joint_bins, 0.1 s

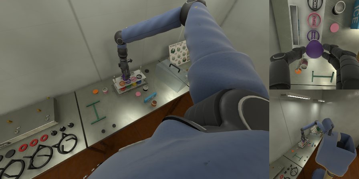R joints 100 44 -119 100 -68 4 -34, 769 -312 220, 0 0 -100, -100 2 0, 50, tips 0 -36 176, 15 35 178, -15 36 178. Torso joints 929. Base. Head -30 52. Camera 123 -46 887, 53 -31 -79, -50 -86 0

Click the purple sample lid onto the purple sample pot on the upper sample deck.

127 129 127 126 129 128 125 57 128 128 128 128 128 128 128 128 128 128 128 128 128 128 128
